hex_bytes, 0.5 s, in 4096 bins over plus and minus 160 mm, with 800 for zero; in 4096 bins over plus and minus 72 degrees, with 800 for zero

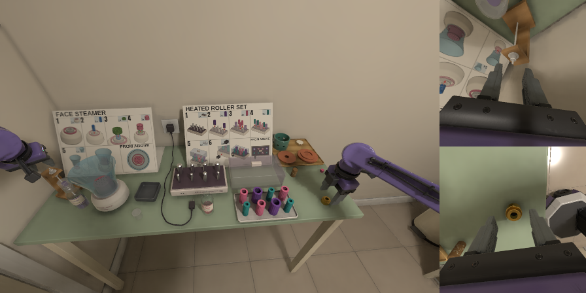R 428 570 394, -1 100 0, 12 0 -99, 56. L -620 430 419, -34 83 45, -80 0 -60, 36. Base. Camera 619, 0 64 77, 100 0 0

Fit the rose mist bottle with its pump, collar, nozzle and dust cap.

80280E94680080080067780E7F89BE8008008009DA800800800
